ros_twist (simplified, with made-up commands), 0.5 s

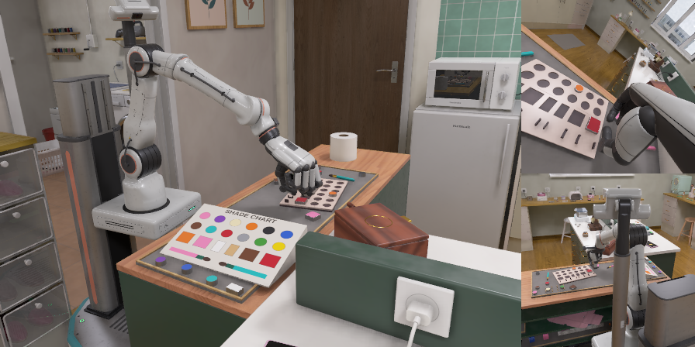R 668 -4 46, 0 1 -100, 100 -4 0, 2, tips 25 49 155, 26 83 156, 9 62 104, -14 57 93, -30 56 84. Base. Camera 1099 -1121 535, -42 85 -33, 90 43 -4

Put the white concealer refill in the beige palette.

twist: {linear: {x: 0.010, y: -0.187, z: 0.066}, angular: {x: 0.00, y: 0.00, z: -0.67}}
gripper: {position: 0.011}
thumb: {thumb_x: 0.000, thumb_y: 0.000, thumb_z: -0.004}
index: {index_x: -0.001, index_y: 0.002, index_z: 0.000}
middle: {middle_x: 0.000, middle_y: 0.000, middle_z: 0.000}
ring: {ring_x: 0.000, ring_y: 0.000, ring_z: 0.000}
little: {little_x: 0.000, little_y: 0.000, little_z: 0.000}
cmd_vel: {linear: {x: 0.000, y: 0.000}, angular: {z: 0.000}}
